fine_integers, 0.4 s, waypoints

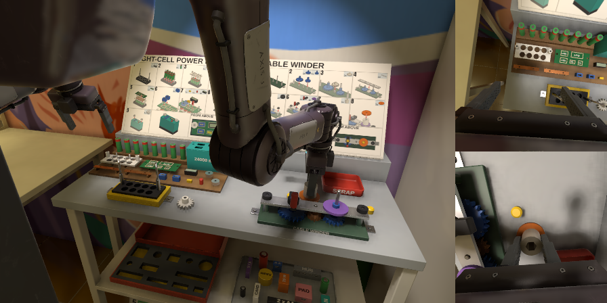R 454 -401 33, 0 0 -100, 100 -5 0, 35. L 408 218 184, 34 0 -94, 0 -100 0, 110. Base. Camera -238 -291 457, 89 16 -43, 19 -98 1
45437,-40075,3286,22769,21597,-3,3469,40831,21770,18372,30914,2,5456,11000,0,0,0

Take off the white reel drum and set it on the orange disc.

45410,-40053,3203,22834,21612,52,6969,40831,21776,18379,30914,2,5457,11000,0,10,0
